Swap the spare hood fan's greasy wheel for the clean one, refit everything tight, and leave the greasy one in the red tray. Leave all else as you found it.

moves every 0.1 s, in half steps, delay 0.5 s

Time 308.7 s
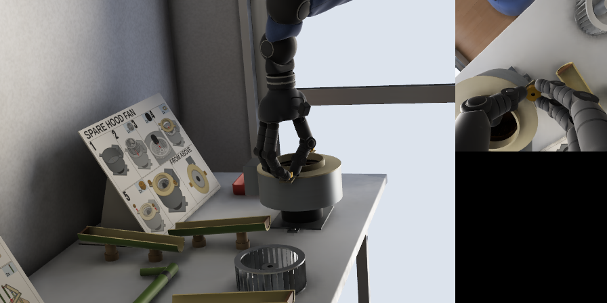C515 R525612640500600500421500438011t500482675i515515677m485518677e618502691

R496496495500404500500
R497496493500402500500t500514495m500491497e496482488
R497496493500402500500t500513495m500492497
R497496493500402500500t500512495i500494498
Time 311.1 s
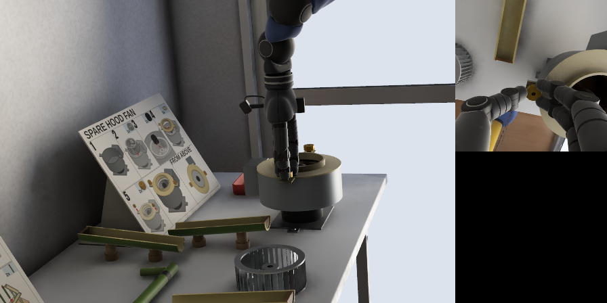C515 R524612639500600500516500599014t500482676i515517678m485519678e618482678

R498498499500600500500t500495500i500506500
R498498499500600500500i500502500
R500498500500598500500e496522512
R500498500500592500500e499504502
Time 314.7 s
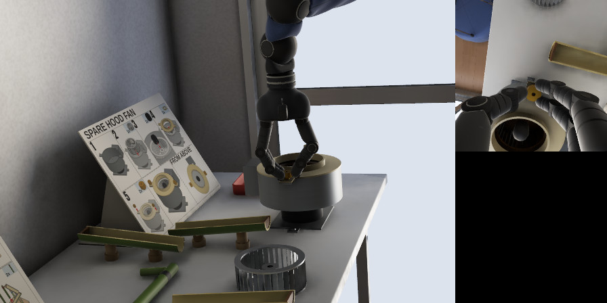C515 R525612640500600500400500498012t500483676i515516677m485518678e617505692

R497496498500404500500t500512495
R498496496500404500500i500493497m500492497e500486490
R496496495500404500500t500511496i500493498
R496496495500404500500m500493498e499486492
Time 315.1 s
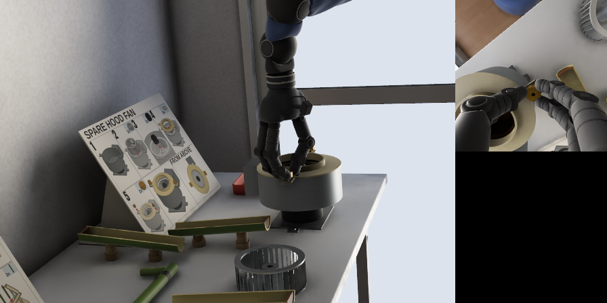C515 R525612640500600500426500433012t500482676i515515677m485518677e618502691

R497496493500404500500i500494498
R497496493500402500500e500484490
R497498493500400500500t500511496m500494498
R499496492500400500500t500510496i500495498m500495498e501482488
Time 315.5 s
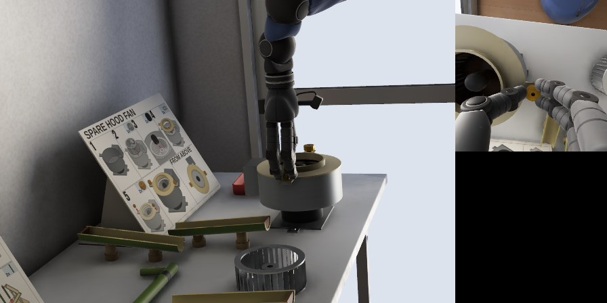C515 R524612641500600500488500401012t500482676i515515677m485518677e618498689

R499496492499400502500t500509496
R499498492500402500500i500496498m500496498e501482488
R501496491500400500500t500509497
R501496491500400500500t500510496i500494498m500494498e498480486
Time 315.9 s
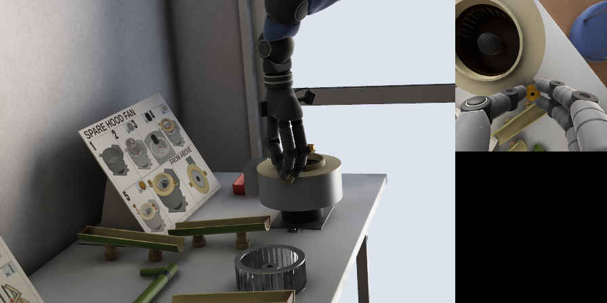C515 R524612641501600500557500418012t500482676i515515677m485518678e617494686

R501498491498402499500t500512495i500493497m500493497e499480487
R503496492498402499500t500513495i500492497m500492497e499482484
R503496492500402500500e500484486
R504496491500400500500t500513495i500491497m500491497e500482486
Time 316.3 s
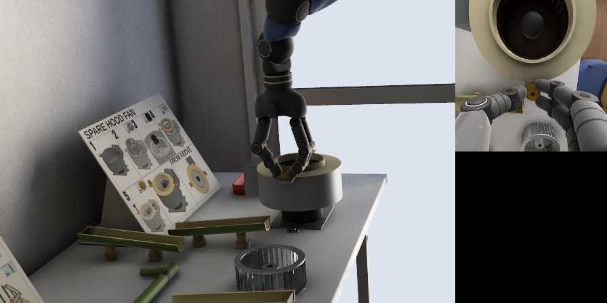C515 R523612640500600501598500478013t500482676i515516677m485518678e618489683

R505496493500400500500e500480486
R506496495500400500500e502482487
R506496495500416500500m500491497
R505496496500452500500e500504503
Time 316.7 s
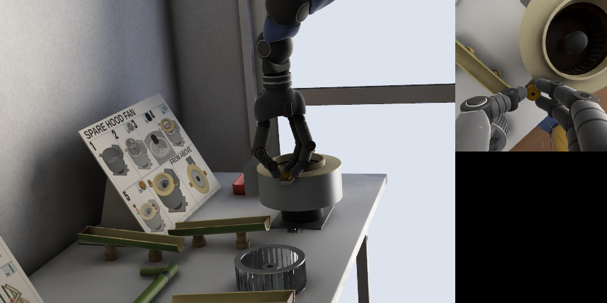C515 R523612639500600500587500550012t500482676i515516677m485518677e618484679

R504496498500480500500t500507497i500494498m500495498e498516513
R504498498498494499500t500501500i500499500m500499500e497524518
R502498497500512500500t500499500i500501500m500501500e498536528
R502498497500550500500t500497500i500503500m500502500
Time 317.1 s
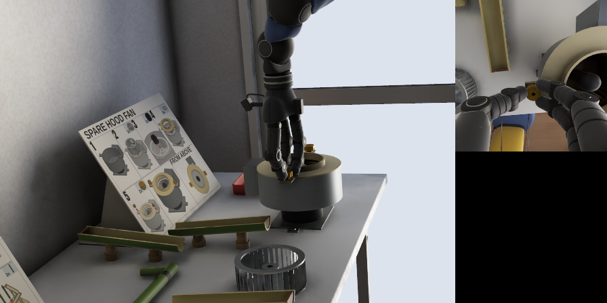C515 R524612639500600501531500595012t500483676i515516677m485518678e618480676

R501498498500584500500t500497500i500504500m500503500
R500498497500598500500t500493500i500507500m500506500
R500498497500602500500t500492500i500508500
R498498499500600500500i500508500e494526515
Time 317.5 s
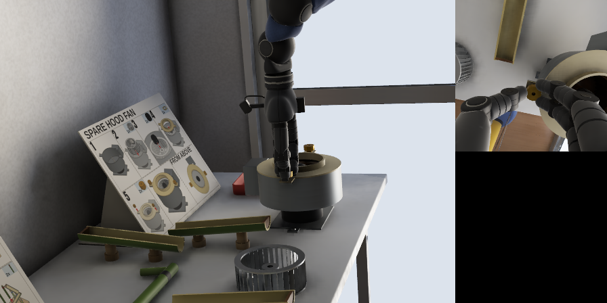C515 R524612639500600500516500599014t500482676i515517678m485519678e618484679

R498498499500600500500t500497500i500504500m500502500
R500496500500600500500i500501500
R500498500500596500500i500499500e498512506
R502498501501590498500e497500498
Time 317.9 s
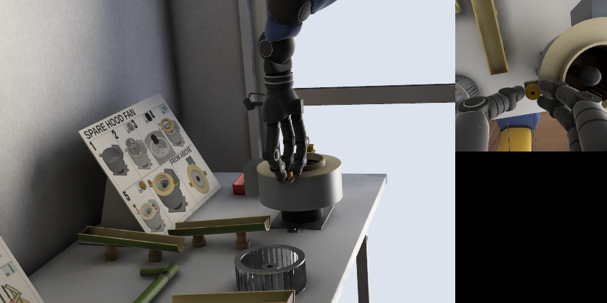C515 R524612639500600500569500572024t500477676i515522678m485523678e618490684

R501496498503590500500
R502498497502592501500e499520512
R503498500500594500500
R503496500500596500500
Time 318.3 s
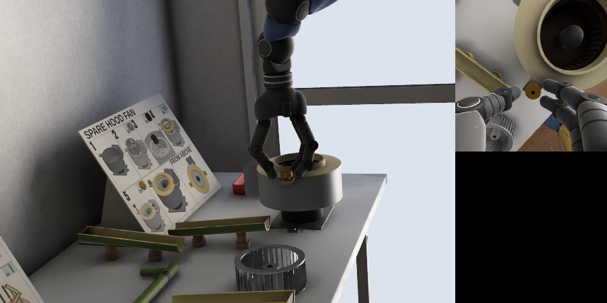C515 R523612639500600499600500506032t500472676i515528678m485526678e618494686

R503498500500596500500e498522513
R502498497500596500500
R502496497502596501500e499518509
R504498498502596501500
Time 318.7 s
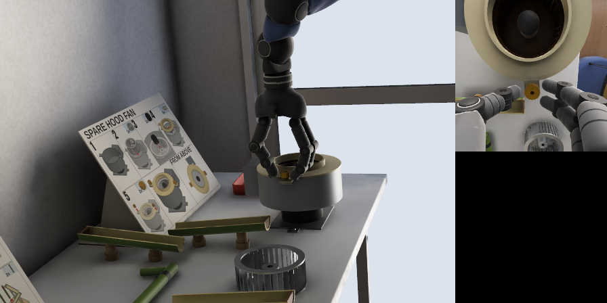C515 R523612640500600500581500441032t500472676i515527678m485526678e618496687

R504498498500596500500e499520512
R502498497500596500500
R502498497500596500500e499518509
R503498495500596500500
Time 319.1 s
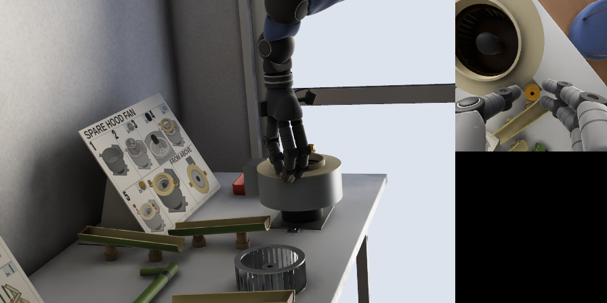C515 R524612640500600500522500403032t500472676i515527678m485526678e618500690

R503496495500596500500
R503498495500594500500e497518508
R502498494500590500500e499502502
R502498494500590500500t500504500i500496500m500495500e498498499
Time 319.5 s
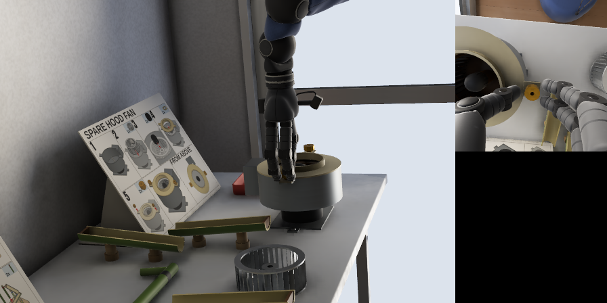C515 R524612640500600500452500412032t500472676i515527678m485526678e617504692

R499496494502592501500t500510500i500490500
R499496494502594501500m500495500e498516506
R501498496500570500500t500504500i500495500m500495500
R502498497500532500500t500502500i500497500m500495500
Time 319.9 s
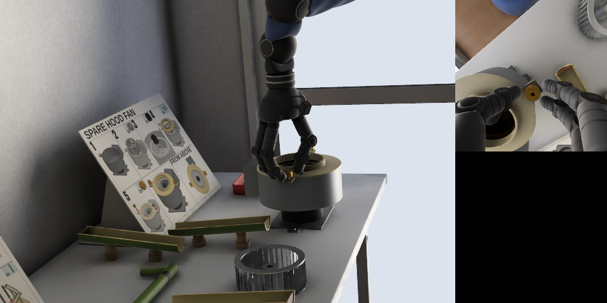C515 R525612640500600500407500464032t500472676i515527678m485526678e617506693

Rt500503499i500498499m500497499
R501498496500500500500t500511496i500492497m500492497
Rt500517493i500488495m500487495
R501496498500474500500t500515494m500488495
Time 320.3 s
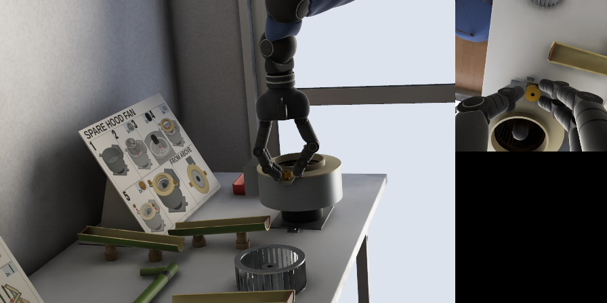C515 R525612639500600500405500530017t500480676i515519678m485522678e617507693

R501496498500436500500i500489496m500488495e504492498
R500496500500412500500m500489496
R500496500500406500500i500490497e503488495
R500496500500406500500t500513495i500491497
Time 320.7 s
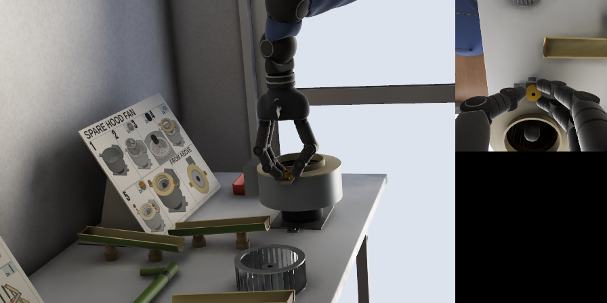C515 R525612639500600500407500537013t500482676i515517677m485519678e617508693

R498496499500404500500e502486494
R498496499500404500500i500492497m500490497
R497496498500406500500t500512495m500491497
R497496498500404500500m500492497e500486493
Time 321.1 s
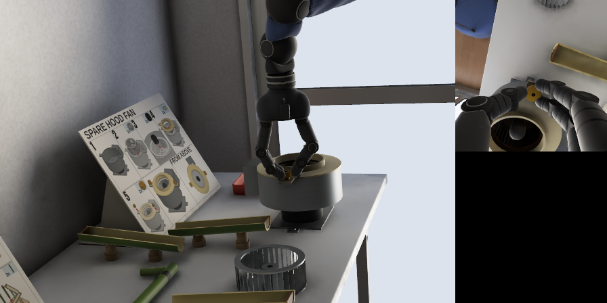C515 R525612640500600500400500490012t500483676i515516677m485518677e617505692

R497496498500404500500t500511496i500493498
R498496496500404500500i500494498m500493498e500484490
R498496496500404500500
R496496495500404500500m500494498e500484490
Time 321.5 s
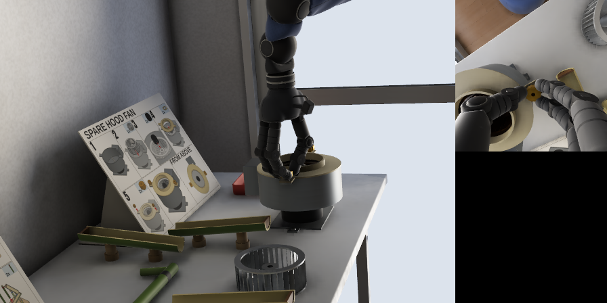C515 R525612640500600500431500428012t500482676i515515677m485518677e618502691

R497496493500402500500t500511496i500495498
R497496493500400500500t500510496m500495498
R497498493500402500500t500509496i500496498e500484490
R499496492500402500500
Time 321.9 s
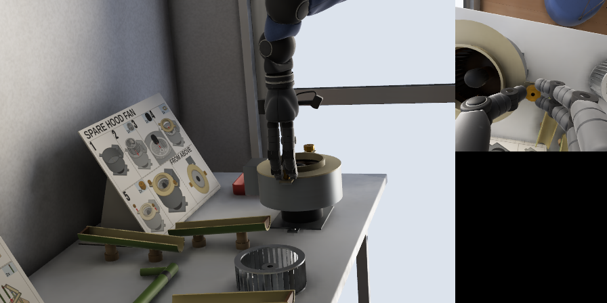C515 R524612640500600500495500400012t500482676i515515677m485518678e618498689

R499496492500400500500e501482488
R499496492500398500500t500511496i500494498m500494498
R501496491500400500500t500513495i500493497m500492497e501482488
R501496491498400499500i500491497e501480488
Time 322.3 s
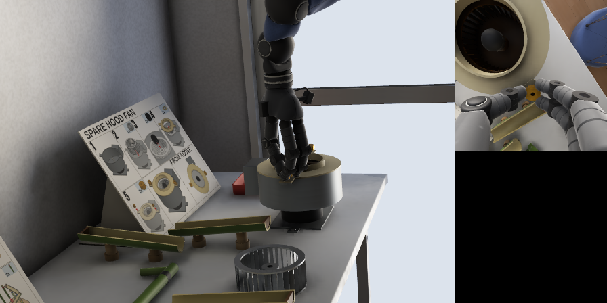C515 R524612640500600500563500423012t500482676i515516677m485518678e618494686

R501496491498402499500e499480487
R504496491500400500500e502482487
R506496492500400500500e502482487
R505496493500400500500i500492497e502482487
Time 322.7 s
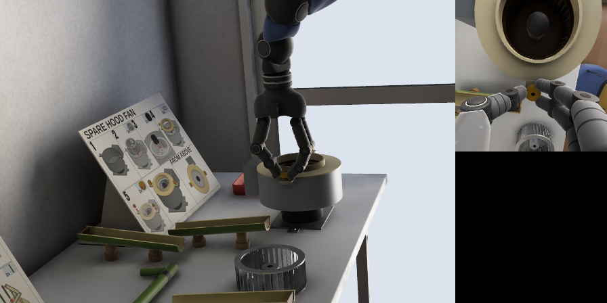C515 R523612640500600501599500486013t500482676i515516677m485518678e618489683

R505496493500402500500e502482487
R506496495500402500500e500482486
R506496495498402499500t500510496e500482486
R505496496498400499500m500492497e500480483
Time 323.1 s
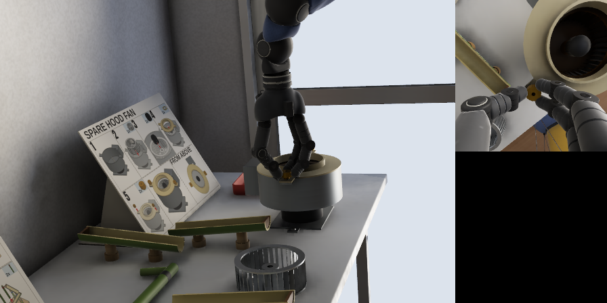C515 R523612639500600501582500557012t500483676i515516677m485518678e618484679

R507496497500400500500
R506494499500414500500
R503494500500450500500e500500500
R501492498e499512512
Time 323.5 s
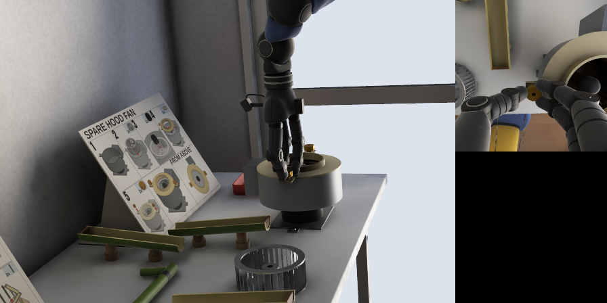C515 R524612639500600500523500597012t500483676i515516677m485519678e618479675

R501486498500498500500e501518516
R501478498e506518516
R502464497e508520520
R501462496e506518519
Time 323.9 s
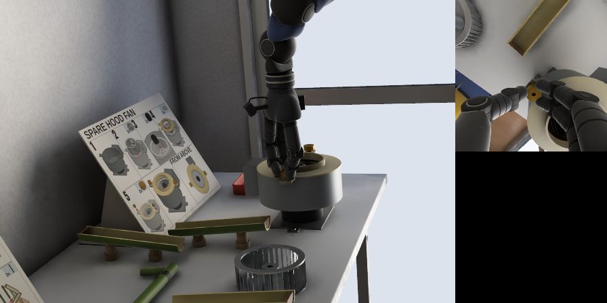C515 R524611639500600500458500591012t500483676i515516677m485519678e619476673

R501474496e500512510
R500492497e495508504
Re494506501
hold
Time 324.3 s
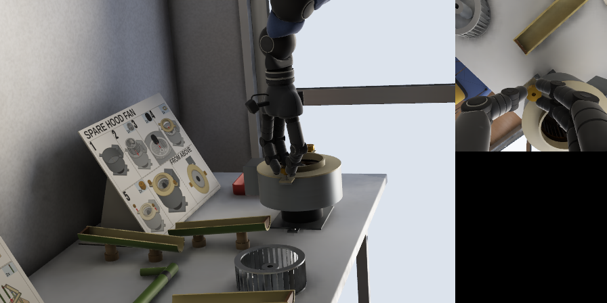C515 R524608639500600500456500590012t500483676i515516677m485519678e621479676

R504496491500508500500
R516498470500534500500
R526502450500558500500e496522517
R528508444500574500500e489532522
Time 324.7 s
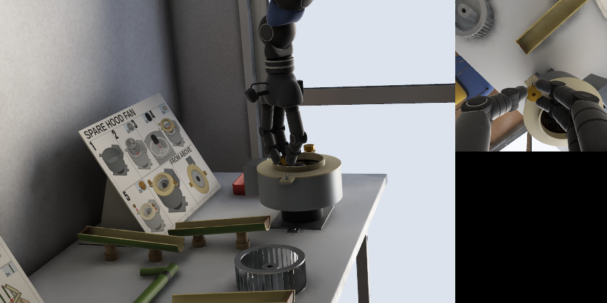C515 R524604639500600500456500590012t500483676i515516677m485519678e621480677

R527512448501580498500
R524518456500582500500
R522522459500584500500
R518524464500586500500e485528511
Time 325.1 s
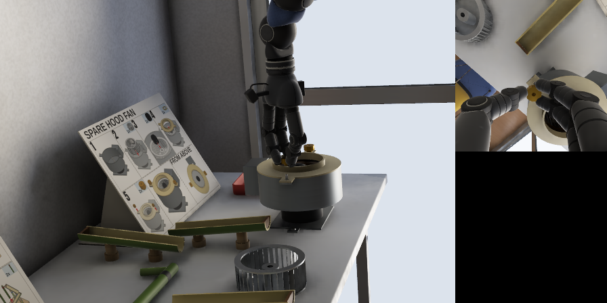C515 R527605635500600500471500596012t500483676i515516677m485519678e621481679

R516528467500586500500e483528510
R515532472500586500500e482532514
R515538476500588500500e481536516
R512540479500588500500e481538513
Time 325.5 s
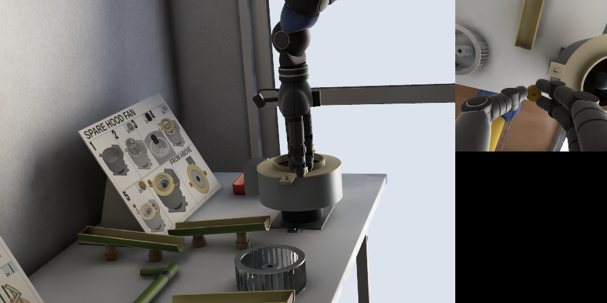C515 R532608625500600500530500595012t500483676i515516677m485519678e618487682

R509542480500590500500e479538512
R507542483500590500500e480542515
R508548486500592500500e478546517
R508556489500592500500e478550517
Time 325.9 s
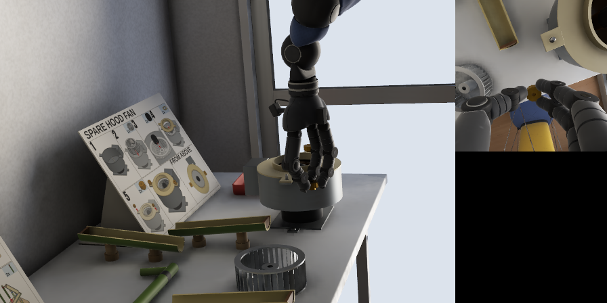C515 R535615619500600500581500558012t500483676i515516677m485519678e614493684

R506560492502588501500e477552515
R505566493502580501500e475556514
R502562494502560501500e476554513
R501550496500530500500e485542511
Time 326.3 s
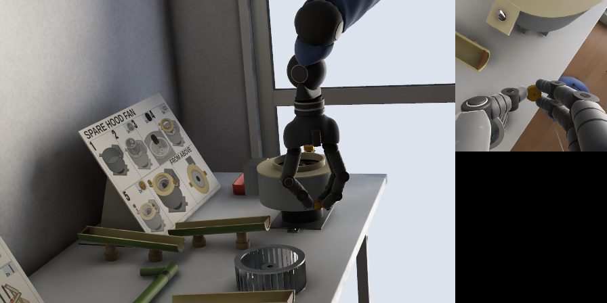C515 R537625615501600500600499495012t500483676i515516677m485519678e609501686

R502532497t500506498i500495499m500495499e493526507
R502512497502498501500t500501500i500499500m500499500
R502500497502496501500t500499500i500501500m500501500
R500500497500496500500t500498500i500503500m500503500
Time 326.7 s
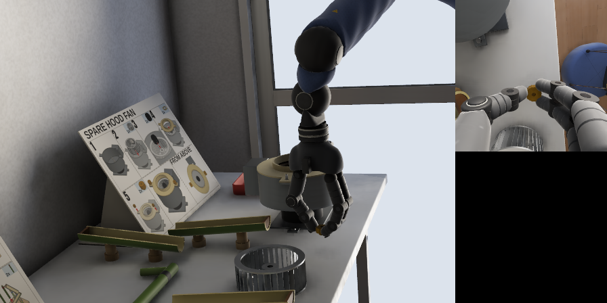C515 R538639614501600500578500437012t500483676i515516677m485519678e603512688

R500500497500496500500t500497500i500504500m500505500
Rt500492500i500508500m500508500
Rt500490500i500509500m500509500
Rt500489501m500509501
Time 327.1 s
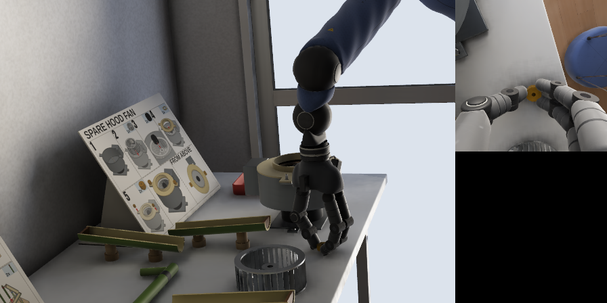C515 R538645614500600501573500432013t500482676i515517678m485519678e602514688

Rt500492501i500504501m500507501
R502488497499500502500t500493501i500503501m500506501
R502464497500502503500t500496501m500503501
R503436500505516511500t500503499i500498499m500498499
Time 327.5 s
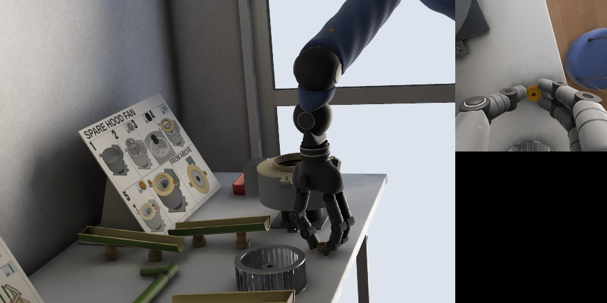C515 R538645614500600501575500433022t500478676i515522677m485523677e602514688

R504414505510538527500t500512497i500493498m500491498e551450504
R507406515511560540500t500501500i500499500m500499500e566446510
R507408525504572542500t500506499i500495499m500495499e572454512
R507416539495580541500t500496502i500504501m500501501e578470518
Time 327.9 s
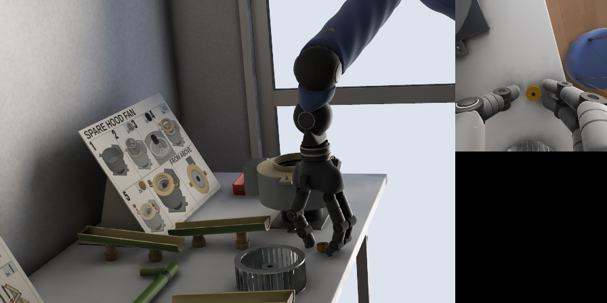C515 R538643614500600500574500433039t500468676i515528678m485531678e604513689

R506426551489584539500e580482525
R506438561482586536500i500504501e584494530
R507446566476588534500e586506534
R508454572470590532500e588520538
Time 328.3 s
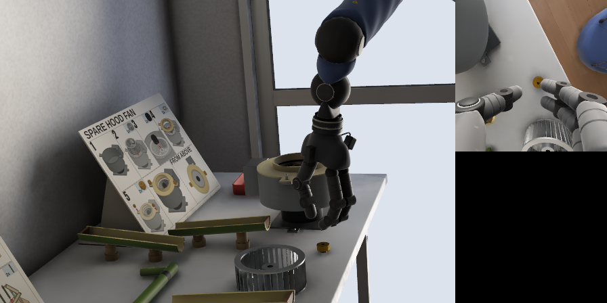C515 R538626617480597509546518413030t500473675i515524677m485527677e616502690

R507462576463592528500e590528539
R505468579459592523500e585534536
R505474582457592519500e578536531
R504480584457590512500e566536527
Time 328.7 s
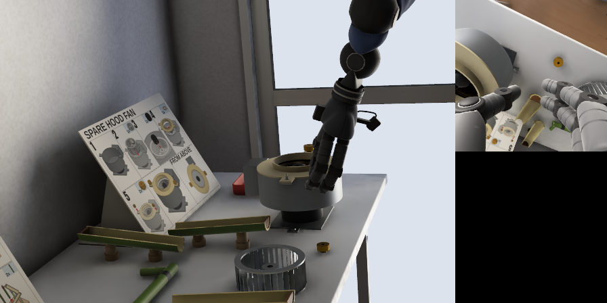C515 R539611629462591518481512403033t500471677i515527678m485527678e634499696

R504484584458588504500e553532523
R503488586460588498500e537528517
R505490589460588491500e519524511
R504496591463584483500e501498498
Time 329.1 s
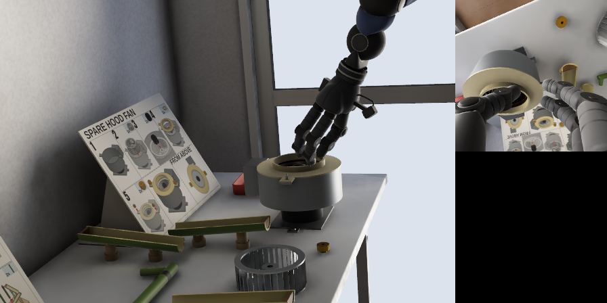C515 R540603647458589521424479438034t500471677i515527678m485527678e652505703

R503502596469580475500e481456479
R502504590475570473500e460452474
R502504577481554472500e448458473
R502506556489534477500e453466476
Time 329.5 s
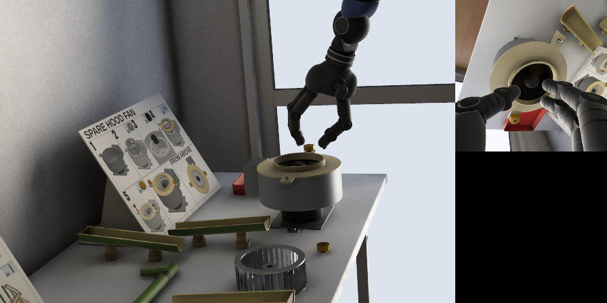C515 R541601666469594516406468507034t500471677i515527678m485527678e660510706

R501502526e472480485
R503498502501504498500
hold
R500496497
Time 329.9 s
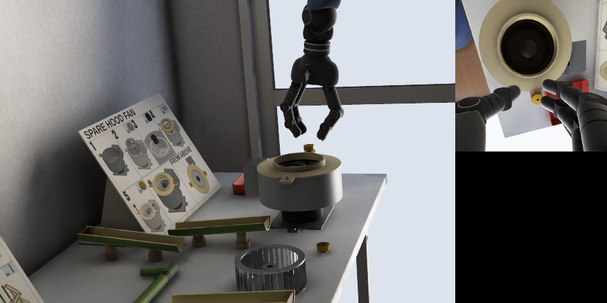C515 R543602685492600503422492562034t500471677i515527678m485527678e654502702

R497502498t500502499i500499500
R497514498501500498500t500506498i500496499m500496499
R497524498501502498500t500502500i500499500m500499500
R497528498t500506499i500495499m500496499
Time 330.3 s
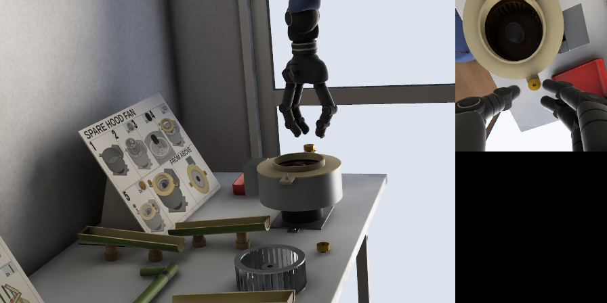C515 R543603691500600500429500570034t500471677i515527678m485527678e651499700

R498524499t500498501i500500501m500500501
R501518498
R502514497t500503501i500496501m500497501
R502508497t500504500i500495500m500495500
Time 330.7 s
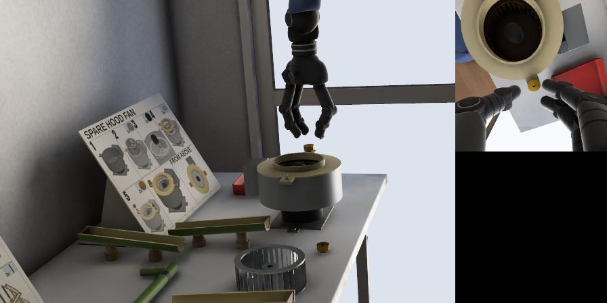C515 R543605691501600500429500570029t500474676i515526678m485526677e649500700

R500504497t500505500i500494500m500495500
R500500497502498501500t500505500i500495500m500495500
R502498497500496500500t500502499i500497499m500498499
R502496497t500510496i500492497m500493497e500498500
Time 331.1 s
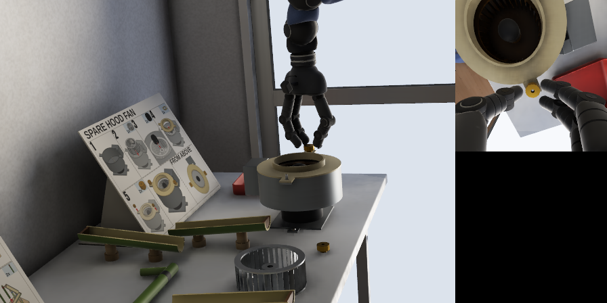C515 R542611691501600500429500571029t500474676i515525678m485525678e648503701

Rt500515494i500488495m500489496
Rt500515494i500487495m500488496
hold
Rt500510496i500491497m500493498
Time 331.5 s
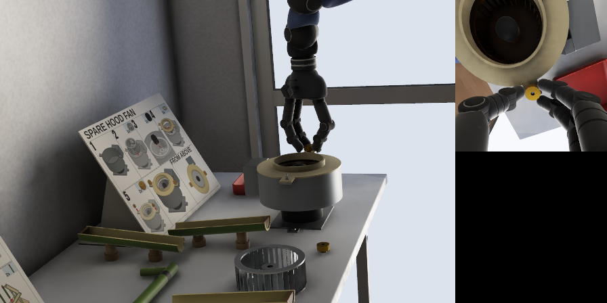C515 R542612691500600501429500570017t500480677i515519679m485520678e648503701

Ri500492497
R500492497t500509496m500494498
Rt500509497
hold
Rt500511496i500491497m500492497
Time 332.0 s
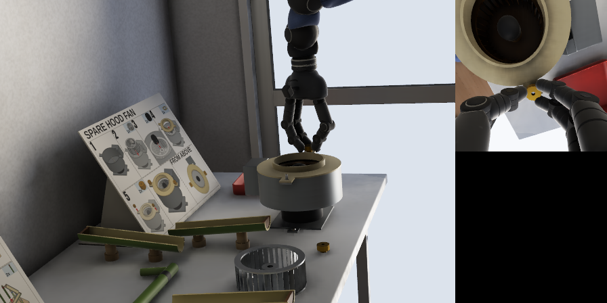C515 R542612691501600500428500569013t500482676i515517677m485517677e648503701

Rt500513495m500491497
R500494497502496501500
R501494498502464501500i500490496
R501494498500428500500e499490494
R501494498498410499500t500512496i500491497
R500494500500404500500t500511496m500493498e497486490
R500494500500402500500i500492497
R500494500500404500500t500511496m500494498e497484490
R500494500500406500500t500509496i500494498m500495498
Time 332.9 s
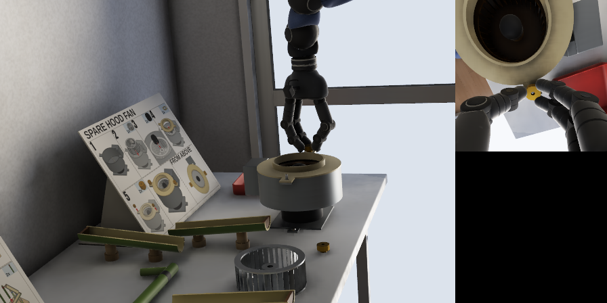C515 R542612691500600501417500555012t500482676i515516678m485517677e648501701

R498494499500404500500t500508497e493482490
R498494499500402500500i500495498m500496498
R498494499500402500500t500508497e492482487
R498494499501400498500t500508497m500497499
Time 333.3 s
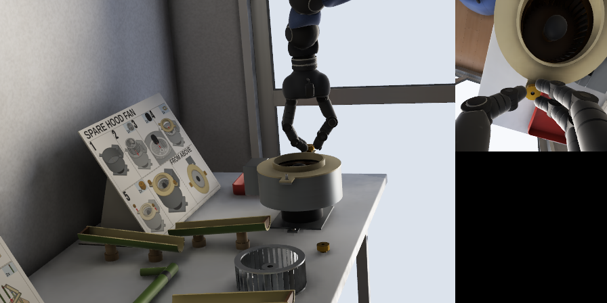C515 R542612692500600500401500488012t500481676i515516678m485517678e648498698

R498494499501400498500e489480485
R497494498500400500500
R497494498500402500500e492480487
R498494496500402500500
